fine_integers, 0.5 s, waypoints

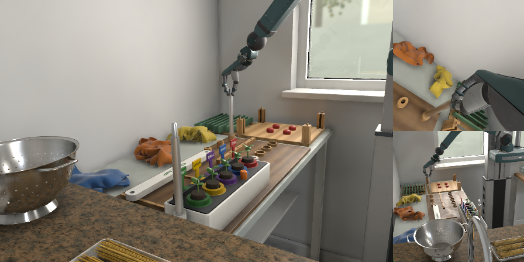R -7 -680 228, 0 0 -100, -12 -99 0, 4, tips 15 38 125, 21 57 126, 4 58 126. Base. Camera 1188 -27 427, -79 -56 -26, -57 82 -4
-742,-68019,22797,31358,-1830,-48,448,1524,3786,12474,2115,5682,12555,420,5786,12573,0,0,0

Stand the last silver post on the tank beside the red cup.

3407,-64912,29174,31268,-980,-11,0,1618,4968,12095,2054,5049,12329,471,5353,12347,4,0,1
